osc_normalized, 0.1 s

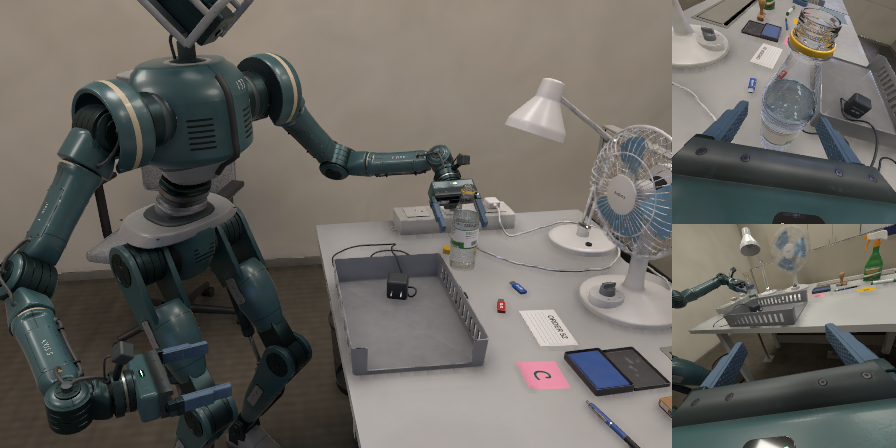R 443 -341 853, 39 92 -7, 92 -40 0, 110. L 511 393 860, 65 -57 -50, -66 -75 0, 95. Camera 1067 -798 1443, -57 71 -41, 78 62 -1

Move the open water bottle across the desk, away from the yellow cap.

[0.000, 0.000, 0.000, 0.000, 0.000, 0.000, -1.00, 0.031, -0.027, -0.024, 0.000, 0.000, 0.000, -0.73]
